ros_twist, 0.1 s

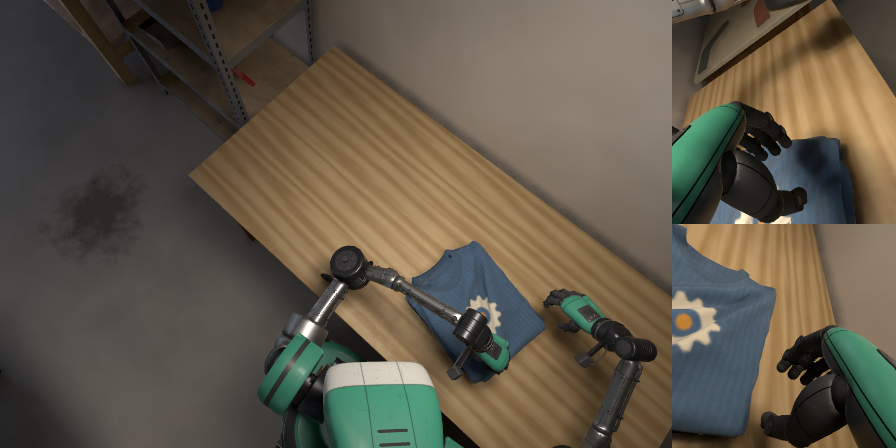R 595 -293 980, 0 0 -100, 54 84 0, 45, tips 15 17 124, 21 76 125, 4 77 125, -13 77 122, -27 79 109. L 379 -177 982, -2 0 -100, -7 100 0, 44, tips 15 -17 125, 21 -76 126, 4 -77 126, -12 -77 121, -28 -79 110. Base. Camera 178 140 2077, 26 17 -95, 56 -83 0

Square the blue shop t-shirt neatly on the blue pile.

right_twist: {linear: {x: -0.043, y: -0.102, z: -0.023}, angular: {x: 0.01, y: -0.03, z: 0.15}}
right_gripper: {position: 0.045}
right_thumb: {thumb_x: 0.000, thumb_y: 0.000, thumb_z: 0.000}
right_index: {index_x: 0.000, index_y: 0.000, index_z: 0.000}
right_middle: {middle_x: 0.000, middle_y: 0.000, middle_z: 0.000}
right_ring: {ring_x: 0.000, ring_y: 0.000, ring_z: 0.000}
right_little: {little_x: 0.000, little_y: 0.000, little_z: 0.000}
left_twist: {linear: {x: -0.031, y: -0.092, z: -0.006}, angular: {x: 0.01, y: 0.01, z: 0.05}}
left_gripper: {position: 0.044}
left_thumb: {thumb_x: 0.000, thumb_y: 0.000, thumb_z: 0.000}
left_index: {index_x: 0.000, index_y: 0.000, index_z: 0.000}
left_middle: {middle_x: 0.000, middle_y: 0.000, middle_z: 0.000}
left_ring: {ring_x: 0.000, ring_y: 0.000, ring_z: 0.000}
left_little: {little_x: 0.000, little_y: 0.000, little_z: 0.000}
cmd_vel: {linear: {x: 0.000, y: 0.000}, angular: {z: 0.00}}
